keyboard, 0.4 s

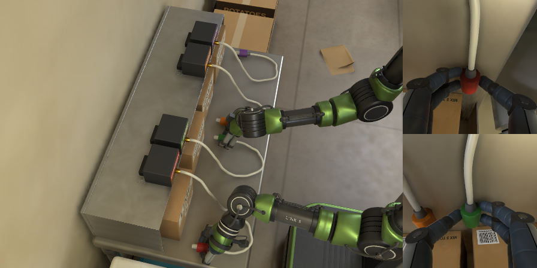R 83 1238 824, -39 92 8, -20 0 -98, 23, tips 0 -19 144, 12 21 146, -12 21 146. L 11 1238 433, -38 92 8, -20 0 -98, 23, tips 0 20 143, 12 -19 146, -12 -19 146. Base. Camera 2000, 0 83 56, 100 0 0

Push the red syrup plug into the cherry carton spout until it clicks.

R> d7 r22 w16 k7 e1 j1 x15 L> d18 r16 i13 l3 x15 thumb 0 9 7 index 0 -6 3 middle 0 -6 4
